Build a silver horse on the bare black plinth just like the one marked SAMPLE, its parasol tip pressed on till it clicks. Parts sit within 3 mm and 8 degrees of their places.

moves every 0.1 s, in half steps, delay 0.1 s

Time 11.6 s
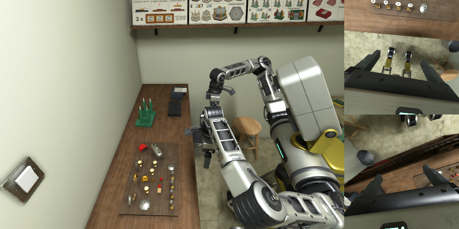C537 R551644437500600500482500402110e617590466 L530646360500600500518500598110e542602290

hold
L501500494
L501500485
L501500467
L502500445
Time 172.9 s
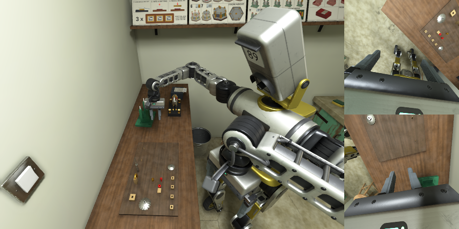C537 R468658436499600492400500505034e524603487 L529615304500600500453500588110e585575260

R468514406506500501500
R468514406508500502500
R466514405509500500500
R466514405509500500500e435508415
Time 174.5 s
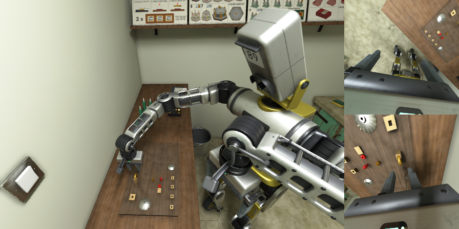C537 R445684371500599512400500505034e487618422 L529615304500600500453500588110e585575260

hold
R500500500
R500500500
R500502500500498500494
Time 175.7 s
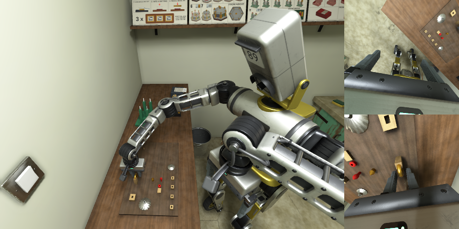C537 R446698371501599511400500505026e488624420 L529615304500600500453500588110e585575260

R500500500500500500494
hold
hold
R500500500500498500494
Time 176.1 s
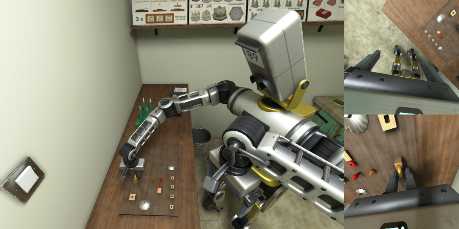C537 R446698371501599511400500505020e488624420 L529615304500600500453500588110e585575260

hold
R500500500500500500495
hold
R500500500500500500496
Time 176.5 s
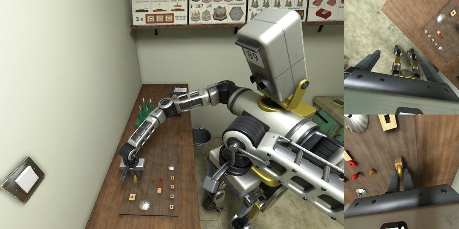C537 R446698371500599511400500504012e488624420 L529615304500600500453500588110e585575260

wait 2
R500492500500502500500
R499482502
R499472502
R500462500
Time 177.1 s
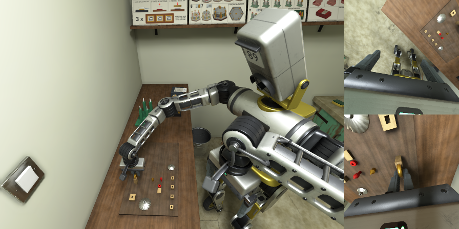C537 R446696371500599511400500505011e488623421 L529615304500600500453500588110e585575260

R500444500
R501428503
R502412510
R505404518501500498500
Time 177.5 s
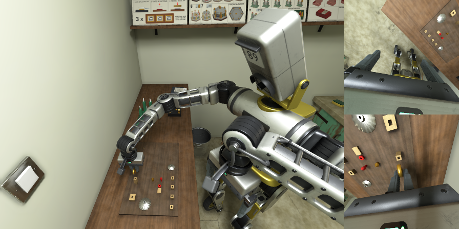C537 R446684372500599511400500505011e487618424 L529615304500600500453500588110e585575260

R510408538
R518420558
R522436578
R526450588
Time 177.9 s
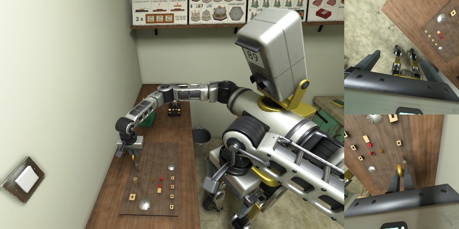C537 R448664380500599511400500504011e487609435 L529615303500600500453500588110e585575260

R529462595503502499500
R530468597
R529474599
R529478601502500496500
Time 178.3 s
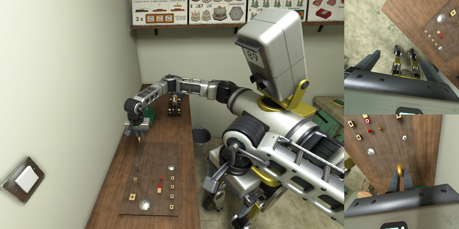C537 R454655400500599512400499505011e493606454 L529615304500600500453500588110e585575260

R530482602
R531484600503500499500
R531484600
R529486599
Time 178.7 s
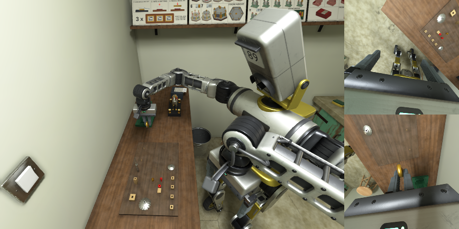C537 R461650422501599513400500505011e504604472 L529615304500600500453500588110e585575260

R529490601
R530492602
R530492602503502499500
R529494601
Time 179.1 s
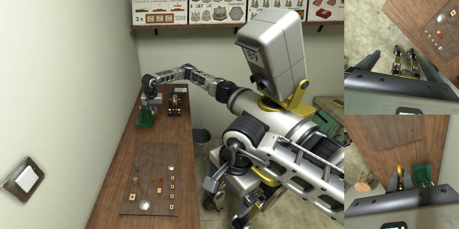C537 R468648445501599513400500505011e521603485 L529615304500600500453500588110e585575260

R529496601
R530498602e573504529
R530500602503500499500e571506524
R530502602e566502519
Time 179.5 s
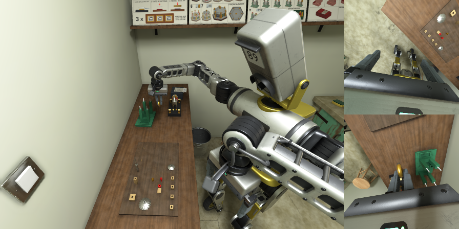C537 R475647467501599514400500506011e537603493 L529615304500600500453500588110e585575260

R529504599e562502515
R529506599502500501500
R530508602
R530510602
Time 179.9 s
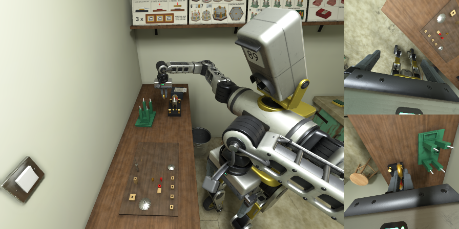C537 R482647490501599515400500506011e551603496 L529615304500600500453500588110e585575260

R529512601503500499500
R529516601e526504502
R529520599e524508501
R530524597502502501500e518506500
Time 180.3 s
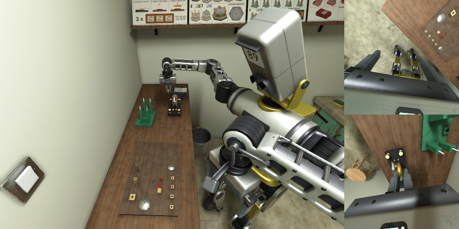C537 R489650512502599515400501506011e559603497 L529615304500600500453500588110e585575260

R530530597e508504502
R528536594e502504501
R524546587504500500500e493510501 Le500498500
R522556578
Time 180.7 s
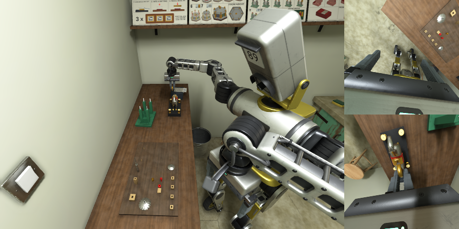C537 R496657534502599516400501507011e561604497 L529615304500600500453500588110e585575260

R516560559
R510558538
R503544517
R500526504
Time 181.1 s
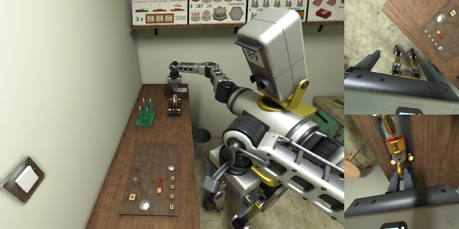C537 R500670547502598517400501507011e557607496 L529615304500600500453500588110e585575260

R498512499
hold
hold
hold
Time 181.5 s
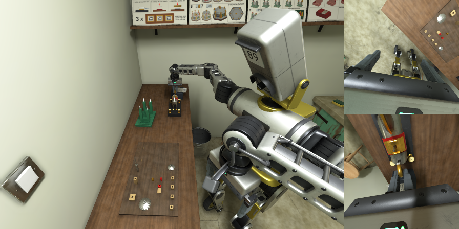C537 R500673548502598518400501507011e557608496 L529615304500600500453500588110e585575260

R497504501499498502500
R497508501498496504500
R497514501
R500518500497500501500
R500518500
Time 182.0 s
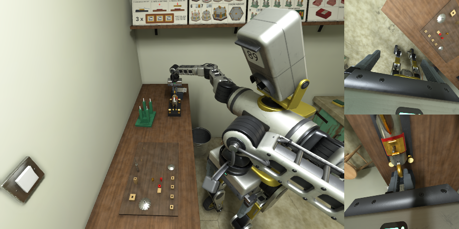C537 R499675548500599517400499505011e557609496 L529615304500600500453500588110e585575260

R500516500
R500512500e501512498
R500510500
R500508500
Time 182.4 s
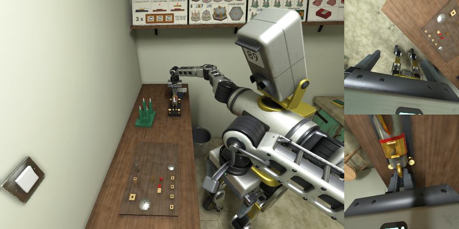C537 R499679548500599516400499505011e556611496 L529615304500600500453500588110e585575260

hold
hold
R500500500500500500510
hold
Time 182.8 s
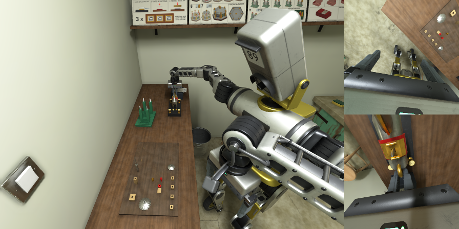C537 R499680548500599516400499505011e556612496 L529615304500600500453500588110e585575260

R500498500
R500492500
R500482500
R502468501
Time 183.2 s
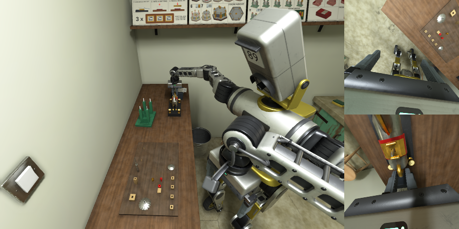C537 R499679548500599516400499505021e556611496 L529615304500600500453500588110e585575260

R502458501
R500458500
R496464498500500500513
R478472491
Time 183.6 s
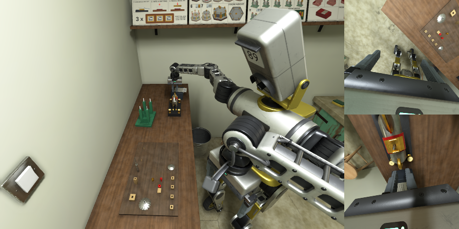C537 R499671548500599516400499505021e557608496 L529615304500600500453500588110e585575260

R458478477497502501500
R448486448496504500500e479500497
R449492422494504499500e487502498
R453496406493506501500e494502499
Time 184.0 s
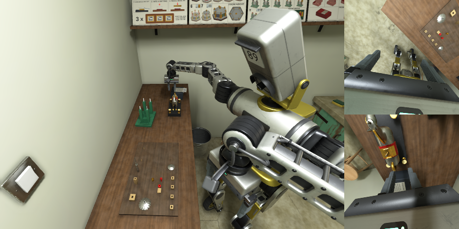C537 R492666542500599514400499506034e553607496 L529615304500600500453500588110e585575260

R460502400491506500500e494500499
R466506397491506500500e494502499
R471508396490506502500e491504500
R473508396490506502500e489504499
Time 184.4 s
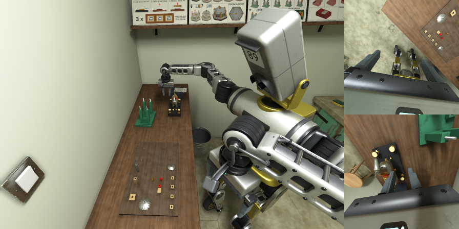C537 R482666520500600509401499511034e552607496 L529615304500600500453500588110e585575260

R476510395491506500500e486506497
R479512394491506500500
R480512395490508502500
R483512394490508502500
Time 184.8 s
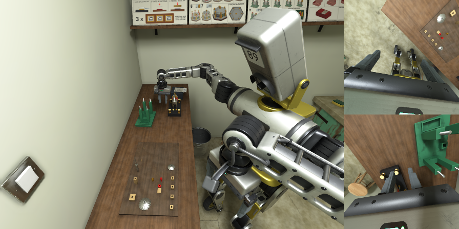C537 R477668497499600502401499516034e549608496 L529615304500600500453500588110e585575260

R483512394490506502500
R483514394490506502500
R486514393490506502500e462502490
R488514394490506502500e461506488
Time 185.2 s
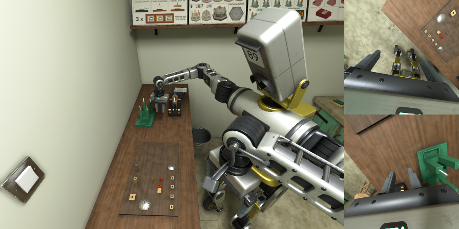C537 R472671473498600496402499521034e543607495 L529615304500600500453500588110e585575260

R489514395490506502500
R489514395490506502500
R492516394490506502500
R492518394490506502500
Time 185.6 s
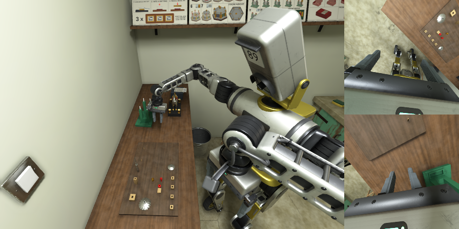C537 R470674450496599489403499526034e533606492 L529615304500600500453500588110e585575260

R494518395492508503500
R494516395492508503500
R496516395490506502500
R498518394490506502500
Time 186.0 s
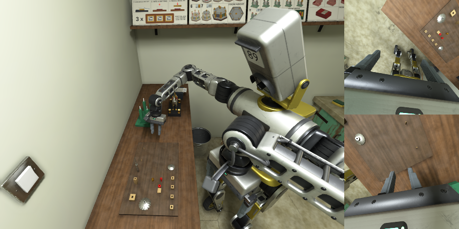C537 R468678426493598483405499531034e520605485 L529615304500600500453500588110e585575260

R498518394492506503500
R501518394492506503500e440498446
R505520395491506505500e443500439
R506520396491506505500
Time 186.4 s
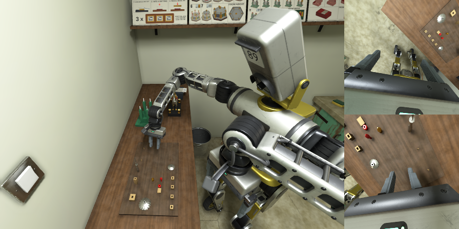C537 R468683402491597478407500536034e506605474 L529615304500600500453500588110e585575260

R513522397492506503500
R518522400492506503500
R524524405492506503500
R530524421495506502500
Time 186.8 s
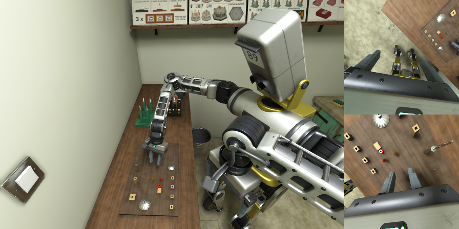C537 R470688379487595472408499540034e495608458 L529615304500600500453500588110e585575260

R534520441495504502500e481512453
R530514466
R522508486
R512504497
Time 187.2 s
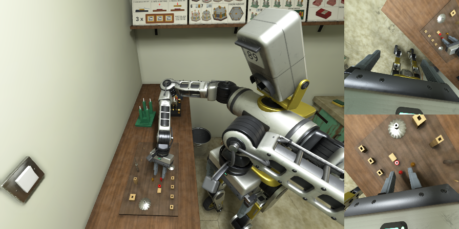C537 R476692365485594469410500543034e490611448 L529615304500600500453500588110e585575260

hold
hold
R500500500
R500502500500500500494
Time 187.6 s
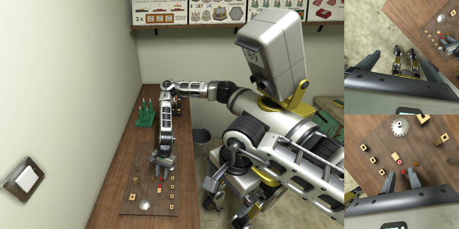C537 R478693365485594469409500543034e490611447 L529615304500600500453500588110e585575260

R497508501
R496518500
R496528500500502500500
R496532500
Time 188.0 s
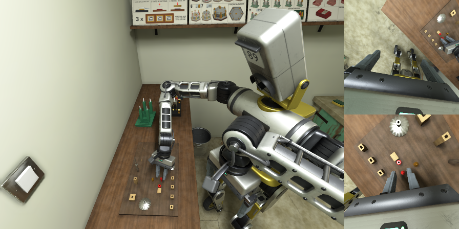C537 R478695365485594469410500543028e490612447 L529615304500600500453500588110e585575260

R498526499
R500518500500500500497
hold
hold
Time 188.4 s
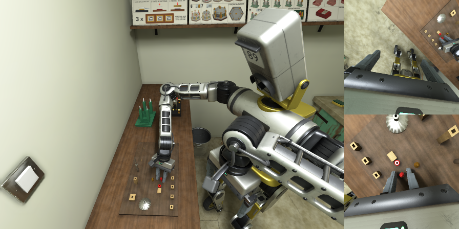C537 R477700365485594470410500543025e490615445 L529615304500600500453500588110e585575260

R500500500500500500494
hold
R500500500500500500494
hold
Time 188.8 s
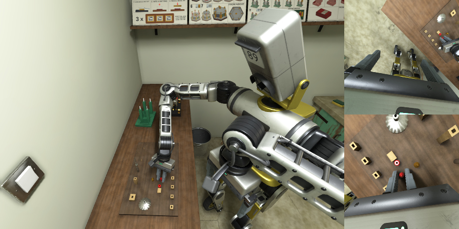C537 R477700365485594470410500543013e490615445 L529615304500600500453500588110e585575260

R500500500500500500495
hold
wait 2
R500492500498498499496
R500482500
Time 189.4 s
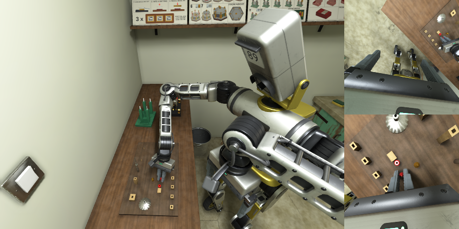C537 R477700365485594470410500543012e490615445 L529615304500600500453500588110e585575260

R500474500
R497470501
R480470513
R464470527
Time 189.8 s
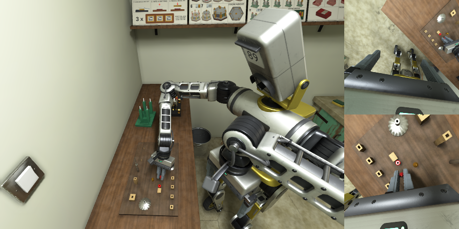C537 R477695365486594469410500543012e490613447 L529615304500600500453500588110e585575260

R458466553e517474546
R463460580e531472569
R472460593e543476581
R481464598
